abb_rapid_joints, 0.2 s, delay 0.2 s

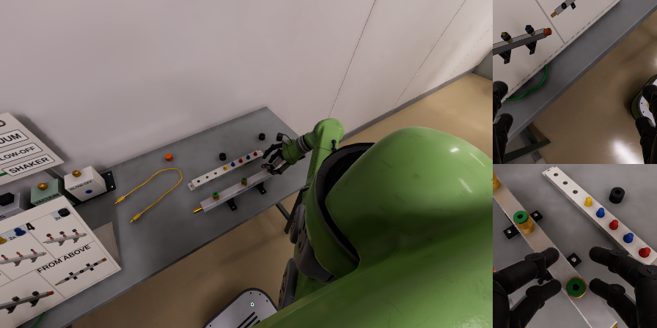R joints 55 -16 69 53 99 -140 57, 435 -412 123, 47 49 -73, 72 -69 0, 29, tips 18 -22 147, 18 22 147, -18 23 146, -18 -23 146. L joints 67 -30 68 71 99 -146 46, 347 431 109, 50 -35 -79, -73 -66 -18, 126, tips 18 74 147, 18 -74 147, -18 -74 147, -18 74 147. Torso joints 789. Base. Head -37 52. Camera 92 -46 749, 49 -37 -79, -60 -80 0
T_ROB_R: MoveAbsJ [55.1,-16.5,69.0,53.1,98.9,-139.9,56.9], vmax, fine, tool0;
T_ROB_R: g_MoveTo 28.6;
T_ROB_R: Set_thumb [18.4,-22.4,146.5];
T_ROB_R: Set_index [18.4,22.2,146.7];
T_ROB_R: Set_middle [-18.4,22.6,146.0];
T_ROB_R: Set_ring [-18.4,-22.6,146.3];
T_ROB_L: MoveAbsJ [66.6,-29.8,68.4,70.8,99.3,-146.4,45.6], vmax, fine, tool0;
T_ROB_L: g_MoveTo 126.1;
T_ROB_L: Set_thumb [18.4,74.0,146.6];
T_ROB_L: Set_index [18.4,-74.1,146.5];
T_ROB_L: Set_middle [-18.4,-74.1,146.5];
T_ROB_L: Set_ring [-18.4,74.1,146.5];
Set_torso [788.9];
Set_base [0.0,0.0,0.0];
Set_head [-37.1,51.8];

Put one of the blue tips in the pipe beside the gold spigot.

T_ROB_R: MoveAbsJ [54.1,-15.4,73.1,50.3,101.4,-142.2,61.0], vmax, fine, tool0;
T_ROB_R: g_MoveTo 28.4;
T_ROB_R: Set_thumb [18.4,-22.0,146.5];
T_ROB_R: Set_index [18.4,22.3,146.7];
T_ROB_R: Set_middle [-18.4,22.6,146.5];
T_ROB_R: Set_ring [-18.4,-23.3,145.6];
Set_base [-0.1,-0.2,0.0];
